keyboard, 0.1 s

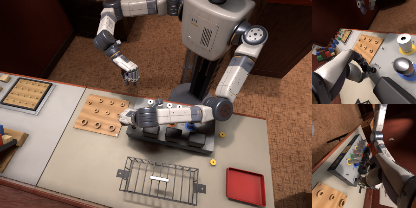R -150 648 469, -4 86 -52, 97 -9 -22, 12, tips 15 27 125, 15 66 125, 7 43 74, -10 41 66, -21 39 59. L -147 733 293, -10 99 -10, 79 2 -61, 16, tips 16 -31 125, 24 -63 125, 7 -61 125, -10 -43 56, -22 -42 51. Base. Camera 854, -4 88 47, 100 4 0

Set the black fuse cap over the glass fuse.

L> f1 x15
